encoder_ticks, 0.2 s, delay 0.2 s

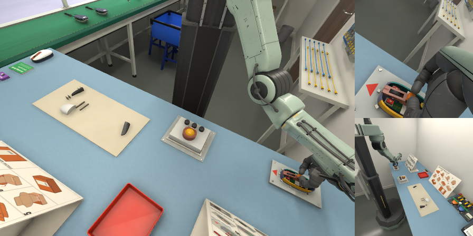R joints -32 40 51 33 -109 -113, 495 373 54, -1 -2 -100, -88 47 0, 1, tips 22 40 129, 25 67 131, 8 53 78, -13 51 70. Torso joints 691. Base. Camera 746 -151 621, -64 6 -76, -4 99 11
1680,2502,2625,2419,811,757,1,22,40,129,25,67,131,8,53,78,-13,51,70,691,0,0,2048

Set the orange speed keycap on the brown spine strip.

1680,2506,2611,2418,821,752,0,23,45,127,26,62,129,8,53,79,-13,51,70,691,0,0,2048
